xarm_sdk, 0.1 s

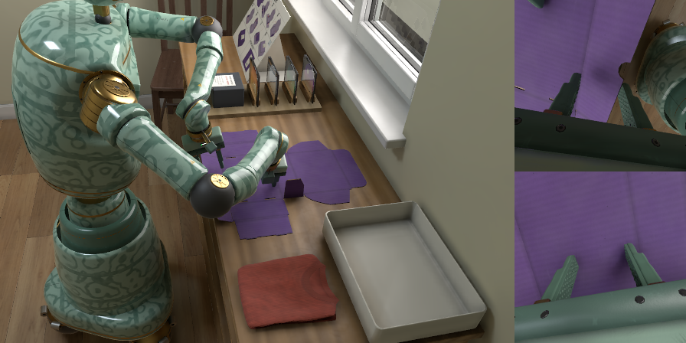R 479 -202 17, 3 34 -94, 100 -8 0, 64. L 349 -113 35, 22 0 -98, -97 6 -22, 51. Base. Camera 143 -1186 931, 24 73 -64, 96 -27 4
right.set_servo_cartesian([478.9, -201.9, 17.4, 179.9, -19.9, 85.7])
right.set_gripper_position(491)
left.set_servo_cartesian([348.6, -113.3, 34.6, -167.6, 0.5, -93.2])
left.set_gripper_position(394)
base.move(0.0, 0.0, 0.0)

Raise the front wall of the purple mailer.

right.set_servo_cartesian([477.1, -202.0, 9.1, 180.3, -19.6, 85.7])
right.set_gripper_position(494)
left.set_servo_cartesian([366.8, -115.3, 51.9, -167.8, 0.5, -92.7])
left.set_gripper_position(386)
base.move(0.1, -0.1, 0.0)
